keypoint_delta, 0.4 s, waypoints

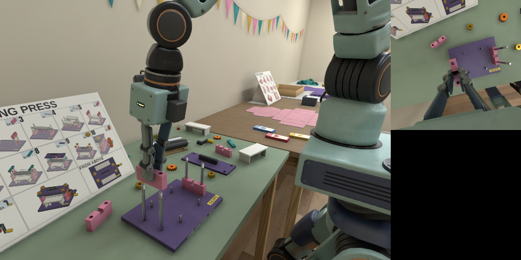R -84 236 425, -14 99 9, 56 1 83, 15. Base. Camera 1203, 1 33 95, 100 -3 0

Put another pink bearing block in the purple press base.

R498556500509500513492500488 B500500500
